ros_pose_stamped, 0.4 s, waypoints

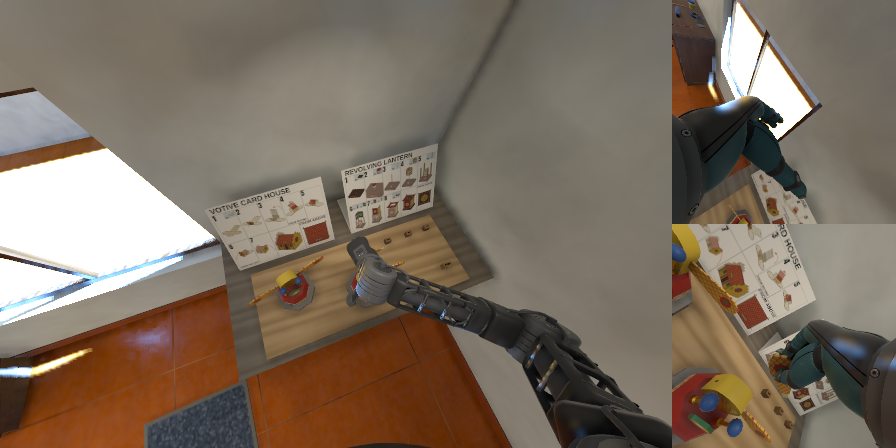R 437 -132 254, 15 -38 -91, 92 39 -1, 0, tips 15 39 124, 23 53 126, 6 54 125, -10 42 56. L 406 346 780, 77 -34 -54, -20 -93 31, 96, tips 15 12 123, 21 -106 124, 4 -106 125, -13 -107 122. Base. Head -9 63. Camera 222 -9 927, 45 -7 -89, -15 -99 0
right_pose: {position: {x: 0.4369, y: -0.1318, z: 0.2537}, orientation: {x: 0.538, y: 0.817, z: -0.120, w: 0.171}}
right_gripper: {position: 0.0000}
right_thumb: {thumb_x: 0.0149, thumb_y: 0.0390, thumb_z: 0.1241}
right_index: {index_x: 0.0233, index_y: 0.0532, index_z: 0.1258}
right_middle: {middle_x: 0.0063, middle_y: 0.0539, middle_z: 0.1250}
right_ring: {ring_x: -0.0099, ring_y: 0.0421, ring_z: 0.0559}
left_pose: {position: {x: 0.4060, y: 0.3455, z: 0.7797}, orientation: {x: 0.878, y: -0.020, z: 0.442, w: 0.184}}
left_gripper: {position: 0.0960}
left_thumb: {thumb_x: 0.0150, thumb_y: 0.0120, thumb_z: 0.1231}
left_index: {index_x: 0.0211, index_y: -0.1056, index_z: 0.1242}
left_middle: {middle_x: 0.0040, middle_y: -0.1062, middle_z: 0.1253}
left_ring: {ring_x: -0.0126, ring_y: -0.1069, ring_z: 0.1215}
base: {forward: 0.0000, left: 0.0000, turn_left: 0.000}
head: {pan: -0.149, tilt: 1.101}

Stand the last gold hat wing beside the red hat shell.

right_pose: {position: {x: 0.3727, y: -0.0211, z: 0.2153}, orientation: {x: 0.557, y: 0.721, z: -0.260, w: 0.322}}
right_thumb: {thumb_x: 0.0159, thumb_y: 0.0501, thumb_z: 0.1202}
right_index: {index_x: 0.0227, index_y: 0.0476, index_z: 0.1233}
right_middle: {middle_x: 0.0055, middle_y: 0.0477, middle_z: 0.1225}
right_ring: {ring_x: -0.0099, ring_y: 0.0417, ring_z: 0.0567}
left_pose: {position: {x: 0.4059, y: 0.3457, z: 0.7798}, orientation: {x: 0.878, y: -0.020, z: 0.442, w: 0.185}}
base: {forward: -0.0001, left: 0.0002, turn_left: 0.000}
head: {pan: -0.147, tilt: 1.100}
